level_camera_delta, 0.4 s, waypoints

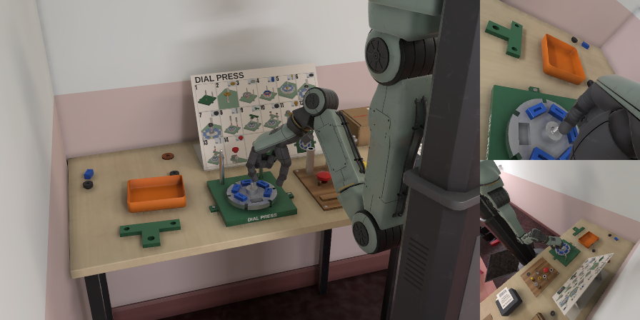R 67 721 1244, -2 100 -1, -95 -1 30, 29, tips 20 26 149, 19 95 150, 8 53 84, -13 48 76. Base. Camera 1588, -1 47 88, 100 1 0

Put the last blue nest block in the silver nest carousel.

R447452509488524505499t500499500i501494500m500500504r500500503 B500500500
